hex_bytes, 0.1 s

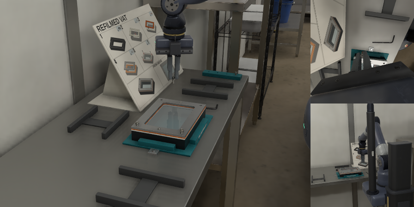R 53 410 1152, -1 100 1, 100 0 6, 8. Base. Camera 1382, 0 40 91, 100 1 0

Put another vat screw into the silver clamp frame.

7757798307F97E87D1FF1800800800
